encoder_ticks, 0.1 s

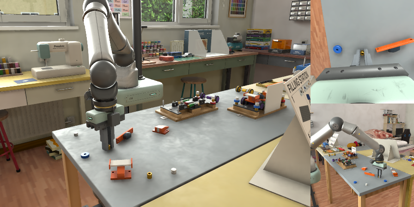R joints 48 51 23 81 -22 53 -34, 548 -343 14, 0 0 -100, -26 97 0, 11. Torso joints 464. Camera 1189 -623 373, -77 56 -31, 58 81 0
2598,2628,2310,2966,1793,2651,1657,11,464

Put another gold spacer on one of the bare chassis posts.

2596,2605,2314,2981,1799,2659,1662,0,464
